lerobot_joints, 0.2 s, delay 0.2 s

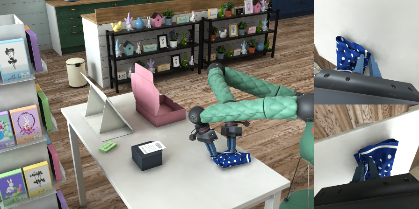R joints 114 47 -103 119 -77 61 -112, 688 -79 24, 19 39 -90, -8 92 38, 16. L joints 124 1 -126 75 -45 96 63, 784 -92 28, -25 35 -90, 8 -92 -38, 16. Torso joints 329. Base. Camera 1584 1092 954, -36 -83 -42, -91 40 -2
{"right_j1.pos": 114.4, "right_j2.pos": 47.1, "right_j3.pos": -102.6, "right_j4.pos": 119.3, "right_j5.pos": -76.7, "right_j6.pos": 61.2, "right_j7.pos": -111.6, "right_grip.pos": 14, "left_j1.pos": 123.8, "left_j2.pos": 0.7, "left_j3.pos": -125.9, "left_j4.pos": 75.1, "left_j5.pos": -45.5, "left_j6.pos": 96.4, "left_j7.pos": 63.0, "left_grip.pos": 14, "t1.pos": 329.2, "forward.pos": 0.0, "left.pos": 0.0, "turn_left.pos": 0.0}

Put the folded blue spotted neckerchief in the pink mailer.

{"right_j1.pos": 116.2, "right_j2.pos": 47.5, "right_j3.pos": -101.3, "right_j4.pos": 118.7, "right_j5.pos": -74.1, "right_j6.pos": 63.2, "right_j7.pos": -112.5, "right_grip.pos": 14, "left_j1.pos": 128.0, "left_j2.pos": 1.7, "left_j3.pos": -123.6, "left_j4.pos": 73.3, "left_j5.pos": -46.7, "left_j6.pos": 95.6, "left_j7.pos": 61.2, "left_grip.pos": 14, "t1.pos": 330.2, "forward.pos": 0.0, "left.pos": 0.0, "turn_left.pos": 0.0}
